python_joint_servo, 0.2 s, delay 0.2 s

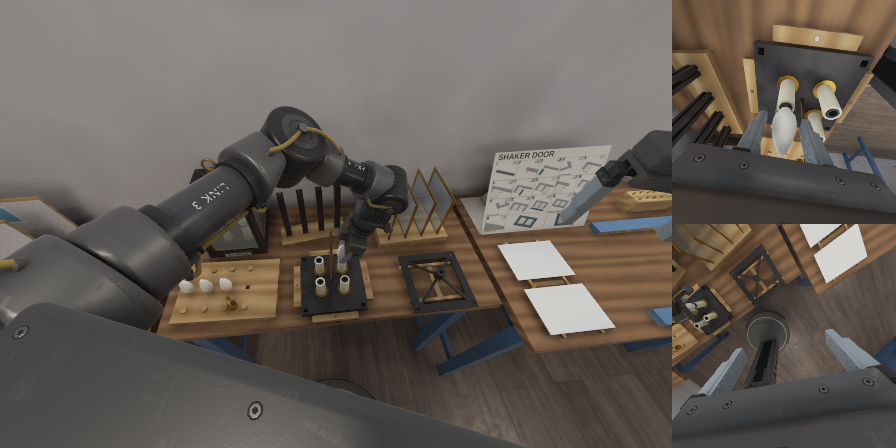R joints -33 140 52 121 -72 36 163, 427 -309 507, 0 0 -100, 0 -100 0, 110. L joints 86 -8 -127 68 -74 10 -89, 511 96 135, -8 32 -94, -97 -23 0, 45. Torso joints 938. Base. Head 14 52. Camera 122 18 777, 60 15 -79, 25 -97 0
right.servo_j([-0.583, 2.440, 0.915, 2.118, -1.251, 0.634, 2.845])
right.gripper.move(0.110)
left.servo_j([1.506, -0.146, -2.211, 1.190, -1.296, 0.178, -1.562])
left.gripper.move(0.045)
torso.move(0.938)
base.move(0.000, 0.000, 0.000)
head.move(0.249, 0.907)

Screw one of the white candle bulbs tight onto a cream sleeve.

right.servo_j([-0.576, 2.444, 0.917, 2.112, -1.255, 0.644, 2.841])
left.servo_j([1.471, -0.062, -2.137, 1.020, -1.291, 0.426, -0.873])
torso.move(0.934)
